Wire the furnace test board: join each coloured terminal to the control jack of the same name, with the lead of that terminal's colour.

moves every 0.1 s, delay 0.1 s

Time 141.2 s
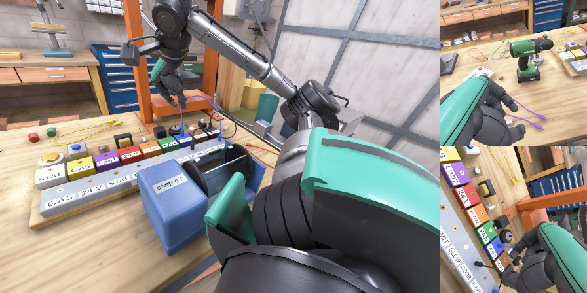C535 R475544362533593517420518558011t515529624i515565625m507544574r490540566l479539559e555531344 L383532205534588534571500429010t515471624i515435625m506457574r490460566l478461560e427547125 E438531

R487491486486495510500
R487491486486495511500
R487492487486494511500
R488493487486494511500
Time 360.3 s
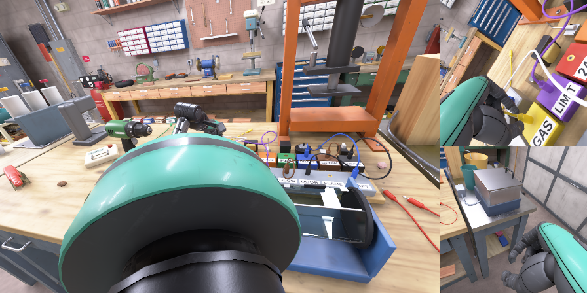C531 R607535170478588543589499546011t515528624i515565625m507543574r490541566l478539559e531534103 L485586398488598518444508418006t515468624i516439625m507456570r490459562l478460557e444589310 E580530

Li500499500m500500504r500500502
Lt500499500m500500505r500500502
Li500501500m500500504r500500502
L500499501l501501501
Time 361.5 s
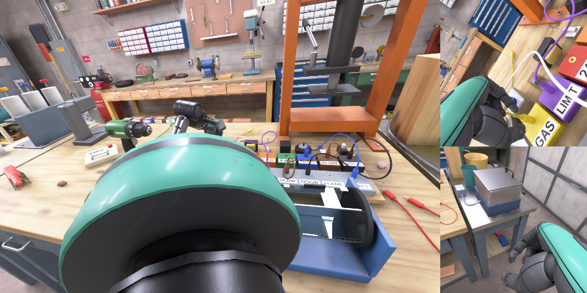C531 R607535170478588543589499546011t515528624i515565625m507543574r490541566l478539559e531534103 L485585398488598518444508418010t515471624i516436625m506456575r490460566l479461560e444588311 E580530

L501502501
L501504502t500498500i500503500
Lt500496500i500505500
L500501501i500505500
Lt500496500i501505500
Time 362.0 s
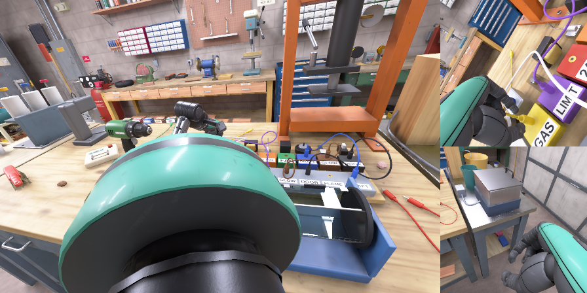C531 R607535170478588543589499546011t515528624i515565625m507543574r490541566l478539559e531534103 L485586398488598518444508418005t515468624i516440626m506456575r490460566l479461560e444589311 E580530

Lt500497500i501505500
Lt500497500i501505500
Lt500496500i500505500
Lt500496500i500505499
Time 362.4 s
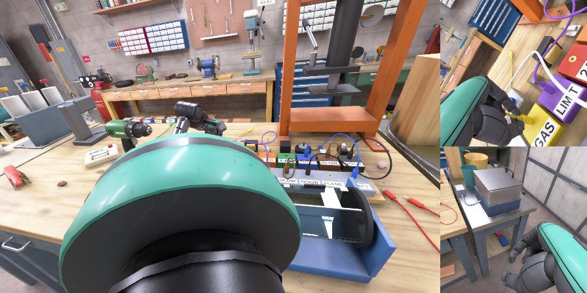C531 R607535170478588543589499546011t515528624i515565625m507543574r490541566l478539559e531534103 L485586398488598518444508418000t515465624i517445626m506456575r490460566l479461560e445589311 E580530

Lt500499500i500503499
Lt500494498i501507497m500500499r500500499l500500499
Lt501490497i502511497m500500497r500500497l500500497
Ll501500497
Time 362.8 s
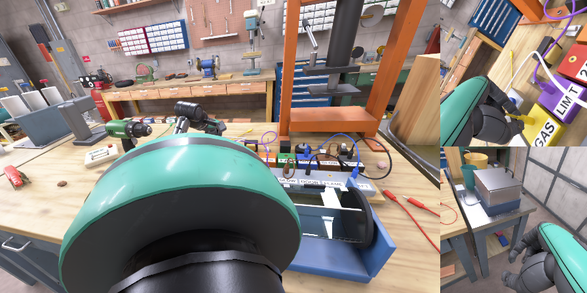C531 R607535170478588543589499546011t515528624i515565625m507543574r490541566l478539559e531534103 L485586398488598518444508418000t515464624i516447626m506456574r490460565l479461559e444588311 E580530

Lt501490497i502511496m500500497r500500497
Lt501489497i502511496m500500497r500500497l501499497
L499501500t501488497i502512496m500500497
L499503499t501486496i502512495m500500497r500500497l500500498
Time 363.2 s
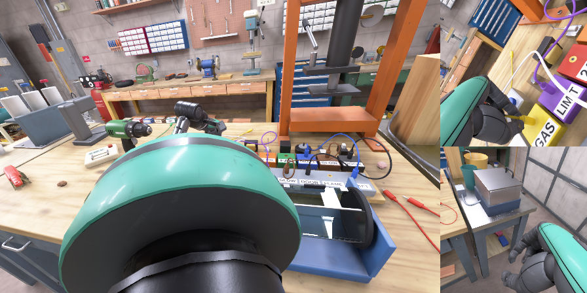C531 R607535170478588543589499546011t515528624i515565625m507543574r490541566l478539559e531534103 L485586398488598518444508418000t515465625i517449625m506456570r490460561l479460555e444588311 E580530

L499506499m500500497r500500497l500500498
L499508499m500500497l500500498
L499509500
L500511501i502514495m500500497r500499498l500499499
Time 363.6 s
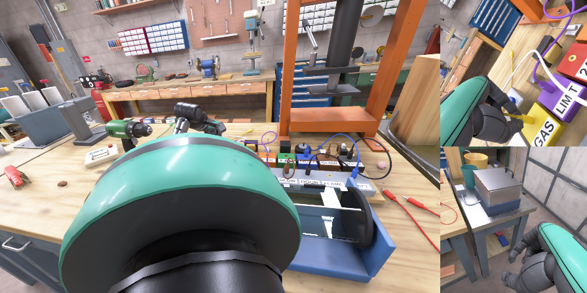C531 R607535170478588543589499546011t515528624i515565625m507543574r490541566l478539559e531534103 L485586398488598519444509418000t514462624i517447626m506456566r490460558l479460553e445589311 E580530

L500514501
L499516500
L499518500m500499499r499499499l500499499
L499521501t503490497i502514495r499498499
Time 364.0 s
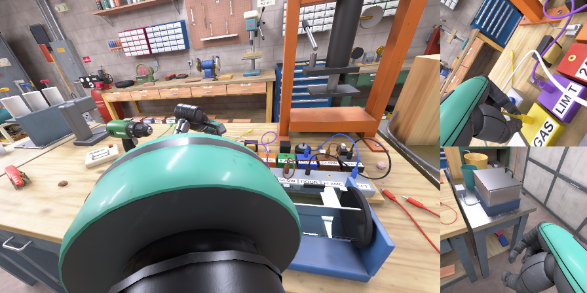C531 R607535170478588543589499546011t515528624i515565625m507543574r490541566l478539559e531534104 L485587399489597520444510418000t513461624i517447626m506456563r491459557l479459552e445590310 E580530

L499523501t503492498i502512496m500500501r499499500l500499500
L498525501m500500502r500500502l500500501
L498527502
L498528502m500500502r500500502l501501502
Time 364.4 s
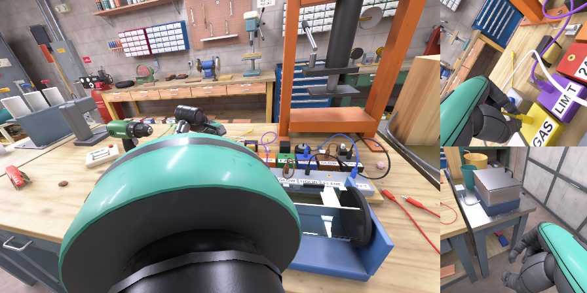C531 R607535170478588543589499546011t515528624i515565625m507543574r490541566l478539559e531534104 L485587399489597522443512418000t512461624i516447626m506455564r490458557l478458552e445590310 E580530

L498527502
L498521502
L499515502
L499509503
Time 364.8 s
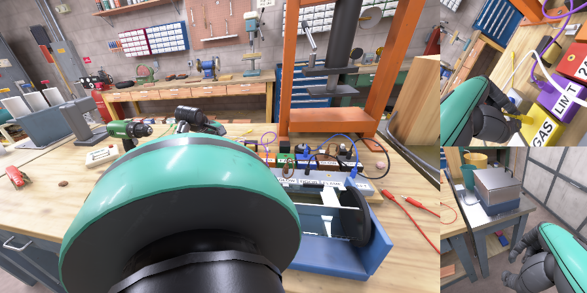C531 R607536170478588543589499546011t515528624i515565625m507543574r490541566l478539559e531534104 L485587399488597521444511418000t512461624i516446626m506456566r490458559l479459553e445590311 E580530

L499504502
L500503500
Lt503490497i502513495
Lt503489497i502514495m500500499r500499499l500500499
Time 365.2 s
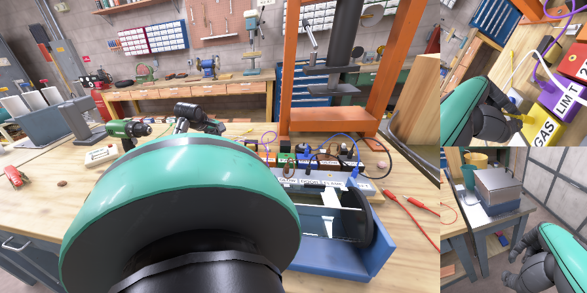C531 R607535170478588543589499546011t515528624i515565625m507543574r490541566l478539559e531534103 L485586398488598519444509418000t513462624i517447626m506456566r490458559l479459553e445589310 E580530

hold
Lm500500498r500500498l500500499
Lt502494498i501508497m500500501r500501500l500500501
Lt502502499i499494500m500501505r500500502l501501504
Lt502508500i499488500m500501509r500502507l500501503
Lt502509500i499490499l501502504
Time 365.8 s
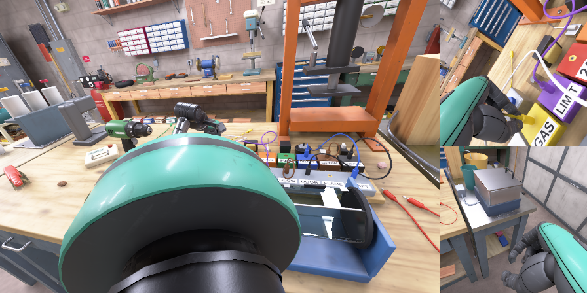C531 R607535170478588543589499546011t515528624i515565625m507543574r490541566l478539559e531534103 L485586398488598518444509418000t513464624i516446626m506456568r490458559l478460555e445589310 E580530

Lt502509500i499486498m500500505r500499503
Lt501504500i499494499m500500503r500500502l501501502
Lt500501500i499498500r500500502l500500502
Lt500499500
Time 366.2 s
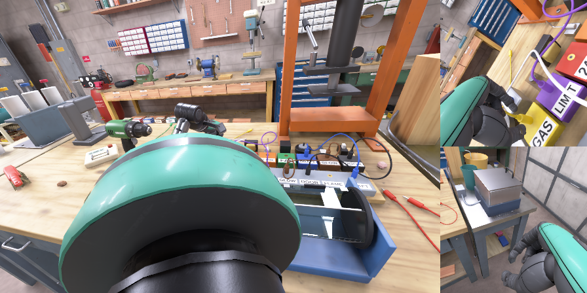C531 R607535170478588543589499546011t515528624i515565625m507543574r490541566l478539559e531534103 L485587398488598518444508418013t515473624i515434625m506457575r490459565l479462558e445589310 E580530

Ll500499501
L500498500
L504491498e497495505
L507483495
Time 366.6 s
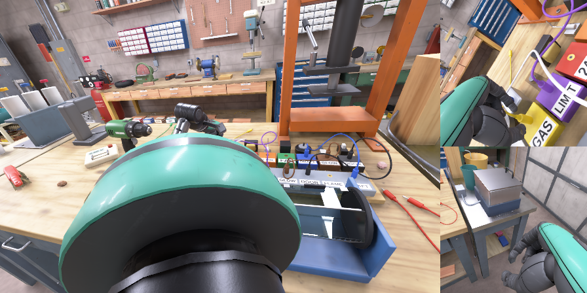C531 R607535170478588543589499546011t515528624i515565625m507543574r490541566l478539559e531534103 L485586398488598518444508418011t515472624i515434625m506457575r490459566l479461560e444588311 E580530

L507477493m500500499
L507473493
L508469497
L509467500
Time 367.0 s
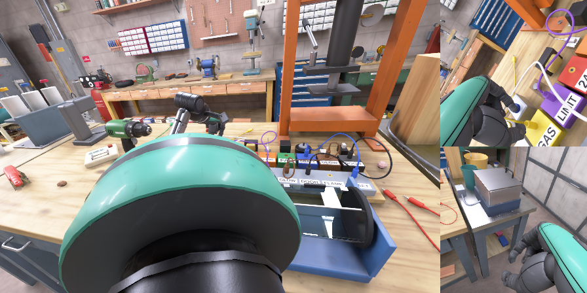C531 R607534170478588543589499546011t515528624i515565625m507543574r490541566l478539559e531534103 L489576395488598518444509418011t515472624i515435625m506457574r490459566l479461560e444584317 E580530

L510464502
L511463502
L511464501
L509469501e504476521
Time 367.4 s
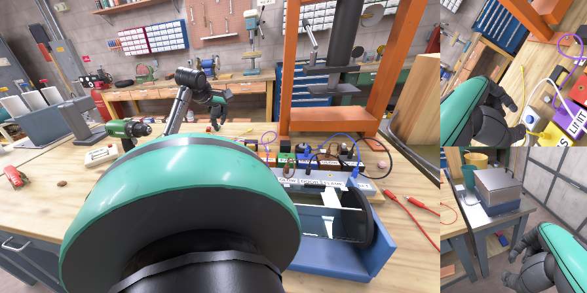C531 R607534170478588543589499546011t515528624i515565625m507543574r490541566l478539559e531534103 L493562396489598518444509418011t515472624i515435625m506457574r490459566l479461560e447578326 E580530

L506481501e498482511
hold
hold
hold
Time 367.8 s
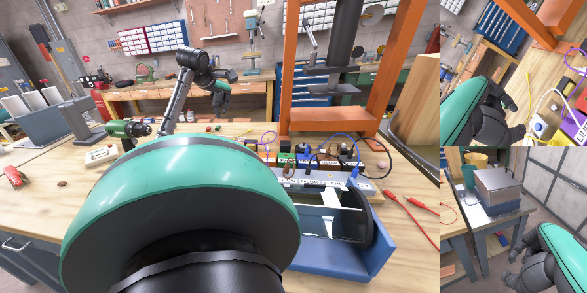C531 R607535170478588543589500546011t515528624i515565625m507543574r490541566l478539559e531534103 L495553397489598518444508418011t515472624i515435625m506457574r490459566l479461560e447571332 E580530

B500500501
B503498510
B508495525
B513491543
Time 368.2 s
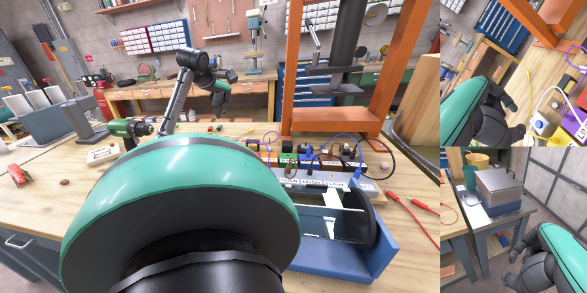C531 R607534170479588543589499546011t515528624i515565625m507543574r490541566l478539559e532534102 L495553397489598518444509418011t515472624i515435625m506457574r490459566l479461560e448571332 E580530

L503500499500500501500 B517489555
B520488562
B520488563
L500500501 B518489558
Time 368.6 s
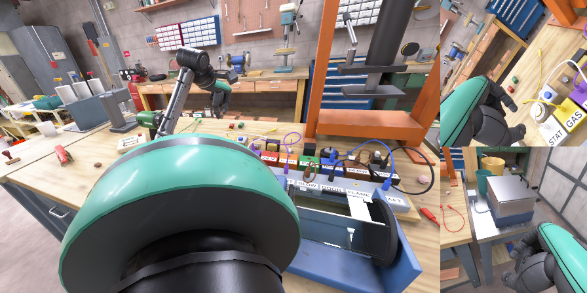C531 R607535170478588543589500546011t515528624i515565625m507543574r490541566l478539559e531534103 L495553397488598518444508418011t515472624i515435625m506457574r490459566l479461560e447571332 E580530

B514491547
B509494531
B504498513
hold
